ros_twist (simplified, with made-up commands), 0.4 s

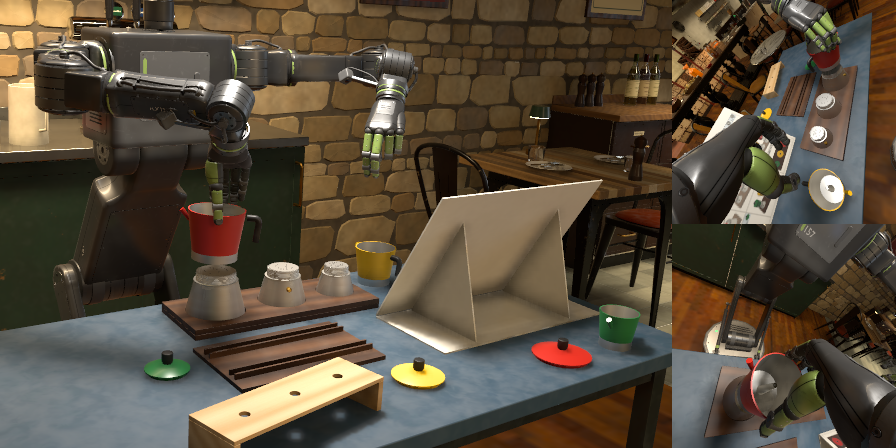R 479 -113 206, 0 0 -100, -86 50 0, 96, tips 15 -12 123, 21 103 125, 4 98 126, -13 95 121, -27 94 108. L 470 252 252, -1 0 -100, -64 76 1, 44, tips 16 -17 124, 23 -76 125, 6 -76 125, -10 -40 66, -21 -39 60. Base. Camera 1705 -847 567, -75 61 -26, 62 78 6

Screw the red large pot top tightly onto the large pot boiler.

right_twist: {linear: {x: -0.004, y: 0.004, z: -0.046}, angular: {x: 0.07, y: -0.01, z: 0.00}}
right_gripper: {position: 0.083}
right_thumb: {thumb_x: 0.000, thumb_y: 0.000, thumb_z: 0.000}
right_index: {index_x: 0.000, index_y: 0.000, index_z: 0.000}
right_middle: {middle_x: 0.000, middle_y: 0.000, middle_z: 0.000}
right_ring: {ring_x: 0.000, ring_y: 0.000, ring_z: 0.000}
right_little: {little_x: 0.000, little_y: 0.000, little_z: 0.000}
left_twist: {linear: {x: 0.000, y: 0.000, z: 0.000}, angular: {x: 0.00, y: 0.00, z: 0.00}}
left_gripper: {position: 0.045}
left_thumb: {thumb_x: 0.000, thumb_y: 0.000, thumb_z: 0.000}
left_index: {index_x: 0.000, index_y: 0.000, index_z: 0.000}
left_middle: {middle_x: 0.000, middle_y: 0.000, middle_z: 0.000}
left_ring: {ring_x: 0.000, ring_y: 0.000, ring_z: 0.000}
left_little: {little_x: 0.000, little_y: 0.000, little_z: 0.000}
cmd_vel: {linear: {x: 0.000, y: 0.000}, angular: {z: 0.000}}
